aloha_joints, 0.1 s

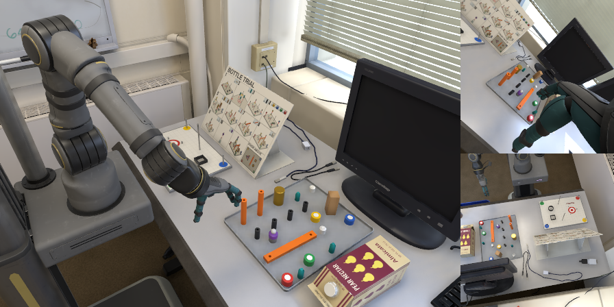R joints 81 2 11 126 48 49 -101, 272 -277 988, 0 0 -100, 100 0 0, 81, tips 13 -10 103, 20 89 104, 5 90 105. Torso joints 556. Base. Camera 16 -747 1541, 43 68 -60, 84 -54 -1
[1.406, 0.029, 0.188, 2.196, 0.834, 0.860, -1.763, 1.00, 0.013, -0.010, 0.103, 0.020, 0.089, 0.104, 0.005, 0.090, 0.105, 0.556, 0.000, 0.000, 0.000]

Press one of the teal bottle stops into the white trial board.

[1.404, 0.030, 0.186, 2.195, 0.833, 0.860, -1.763, 1.00, 0.013, -0.010, 0.103, 0.020, 0.089, 0.104, 0.005, 0.090, 0.105, 0.549, 0.000, 0.000, 0.000]
